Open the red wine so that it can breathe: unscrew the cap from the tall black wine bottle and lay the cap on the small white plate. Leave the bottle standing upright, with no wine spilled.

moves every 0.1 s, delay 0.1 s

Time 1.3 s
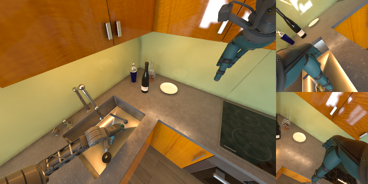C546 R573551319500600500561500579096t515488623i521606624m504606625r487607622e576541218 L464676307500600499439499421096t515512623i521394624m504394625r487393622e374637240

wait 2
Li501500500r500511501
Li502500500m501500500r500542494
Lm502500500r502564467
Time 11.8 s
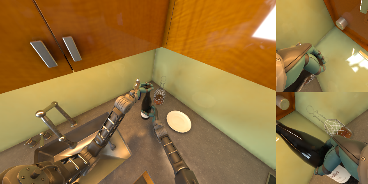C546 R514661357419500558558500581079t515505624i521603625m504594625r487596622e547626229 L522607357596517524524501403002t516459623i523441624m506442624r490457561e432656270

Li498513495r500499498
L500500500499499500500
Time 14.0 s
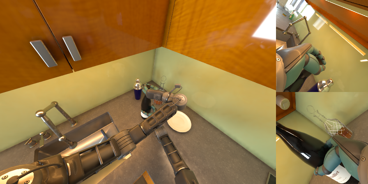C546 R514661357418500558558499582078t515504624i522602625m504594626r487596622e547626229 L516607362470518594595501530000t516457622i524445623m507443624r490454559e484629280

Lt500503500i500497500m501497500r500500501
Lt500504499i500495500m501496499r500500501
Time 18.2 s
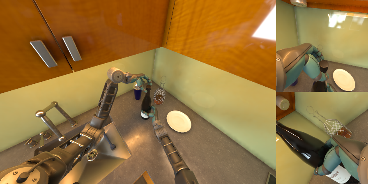C546 R514661357419500558558500581079t515504624i521603625m504593626r488595622e547626229 L516607357563574477453512412050t515486624i524421625m506421625r490460566e438639296

hold
hold
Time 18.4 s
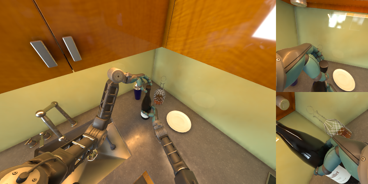C546 R514661357419500558558500581079t515504624i521603625m504593626r488595622e546626229 L516607357563574477453512412050t515486624i524421625m506421625r490460566e441640295

hold
L500501498500489500500t500494500i500505500m500505500
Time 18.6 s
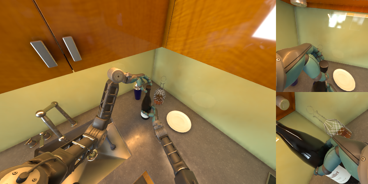C546 R514661357419500558558500581079t515504624i521603625m504593626r488595622e547626229 L516607357562575477453512412050t515486624i524421625m506421625r490460566e441640295

L500502496500480500500t500488500i500511500m500511500
L501502496500485500500t500488500i500512500m500512500
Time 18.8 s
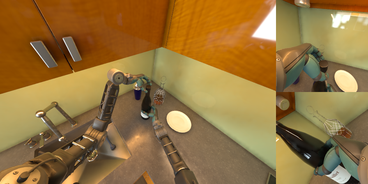C546 R514661357419500558558500581079t515504624i521603625m504593626r488595622e547626229 L516607357564575484463512408045t515483624i524423625m506423625r490460566e441641294

Rt504547490i499481504r500495500 Lt500497500i500502500m500502500
L500500500500499500500t501488497i499505498m500504497r500500498
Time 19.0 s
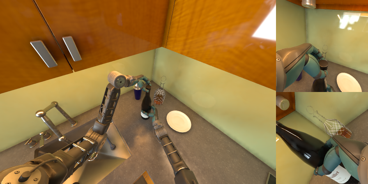C546 R514661357419500558558500581079t515504624i521603625m504593626r488595622e546626229 L516607357566575489471512405031t515476624i524430626m506430626r490460566e441643291

Lt502474491i498512496m499511494r500500497
Lt504466486i498518494m499516493
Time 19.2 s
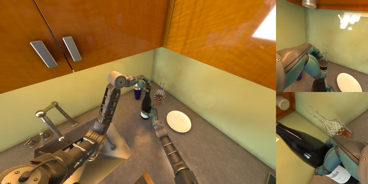C546 R514661357419500558558500581079t515504624i521603625m504593626r488595622e547626229 L516607356566575490472512405030t515474624i524429625m506430625r490460565e441643291

L499499500500499500500t503469487r500500497
L499499500500491500500t504467487i498520494m500518494r500500497
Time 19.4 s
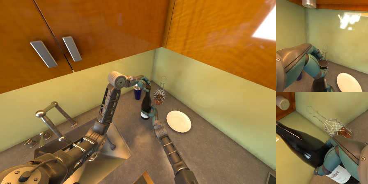C546 R514661357419500558558500581079t515504624i521603625m504593626r488595622e547626229 L516607356566575490472512405027t515472623i523430625m506431624r490460563e441643291

L500499498500481500500
L501499496500471500500r500499497
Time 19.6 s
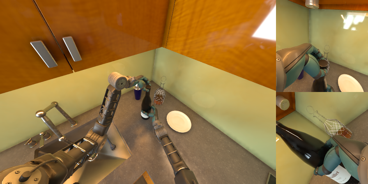C546 R514661357419500558558500581079t515504624i521603625m504593626r487595622e546626229 L516607356566575495480511403027t515472623i524430625m506431624r490460561e441644290

L501499496500464500500t503468487i498519495m499516494
L501499496501461500500t502471489i498517496m499514495r500499497e512500497
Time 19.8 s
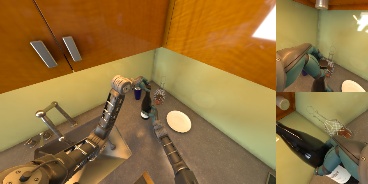C546 R514661357419500558558499581079t515504624i521603625m504593626r487595622e547626229 L516607356565575511504511401027t516473624i524430625m507432624r490459560e443645288

L502499496501460500500t502474491i498515496m499513496r500499497e515494503
L502499496501460499500t502476492i498514496m499512496e519487511
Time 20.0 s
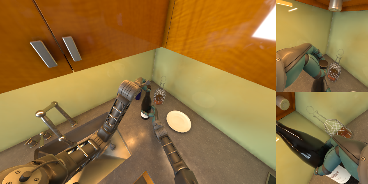C546 R514661357419500558558499581079t515504624i521603625m504593626r487595622e546626229 L516608356559575530532512406027t516473623i524430625m506431625r490459558e446645287

Ri499483503 L504499496500461499500t501479493i498513496m499511496r500499498e525483512
L503499498500461500500t501480494i499512497m500510497r500499499e533481508
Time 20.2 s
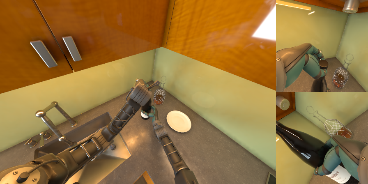C546 R514661357419500558558499581079t515504624i521603625m504593626r488595622e547626229 L516607356548575546559511420027t515473624i524430625m506432625r490458556e450643288

L503498498500462500500t501481494i499511497m500509497e548485491
L503498498501462500500t502479494e565488470
